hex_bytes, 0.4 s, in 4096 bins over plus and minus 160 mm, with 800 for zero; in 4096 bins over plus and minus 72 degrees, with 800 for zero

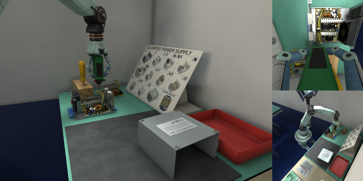R -172 187 807, 1 100 -2, -100 1 9, 40, tips 0 -28 145, 26 15 146, -21 14 145. Base. Camera 330, 0 31 95, 100 -1 0

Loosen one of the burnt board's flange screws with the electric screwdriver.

800800800800800800D1D800800800800800800800800800800800800
